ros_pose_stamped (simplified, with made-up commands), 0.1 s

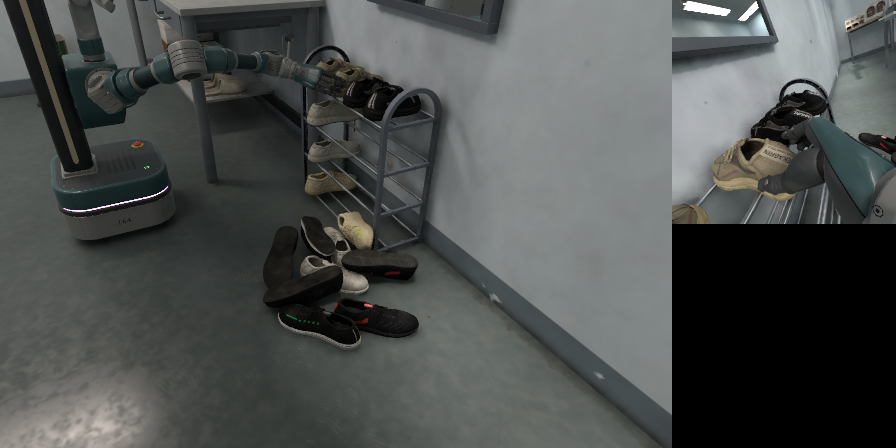R 779 -388 565, 89 1 -45, 9 -98 16, 72, tips 27 8 127, 22 96 127, 3 96 126, -15 92 123, -35 95 107. Base. Camera 10 -1802 1057, 40 72 -57, 88 -48 2
pose: {position: {x: 0.7793, y: -0.3880, z: 0.5653}, orientation: {x: 0.846, y: 0.084, z: 0.524, w: 0.045}}
gripper: {position: 0.0723}
thumb: {thumb_x: 0.0267, thumb_y: 0.0085, thumb_z: 0.1270}
index: {index_x: 0.0220, index_y: 0.0961, index_z: 0.1271}
middle: {middle_x: 0.0028, middle_y: 0.0955, middle_z: 0.1262}
ring: {ring_x: -0.0150, ring_y: 0.0918, ring_z: 0.1234}
little: {little_x: -0.0350, little_y: 0.0953, little_z: 0.1071}
base: {forward: 0.0000, left: 0.0000, turn_left: 0.000}

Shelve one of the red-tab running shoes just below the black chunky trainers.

pose: {position: {x: 0.7359, y: -0.3873, z: 0.5810}, orientation: {x: 0.865, y: 0.111, z: 0.487, w: 0.054}}
gripper: {position: 0.0924}
thumb: {thumb_x: 0.0173, thumb_y: -0.0063, thumb_z: 0.1244}
index: {index_x: 0.0215, index_y: 0.1032, index_z: 0.1249}
middle: {middle_x: 0.0033, middle_y: 0.1026, middle_z: 0.1255}
ring: {ring_x: -0.0129, ring_y: 0.1025, ring_z: 0.1224}
little: {little_x: -0.0302, little_y: 0.1025, little_z: 0.1035}
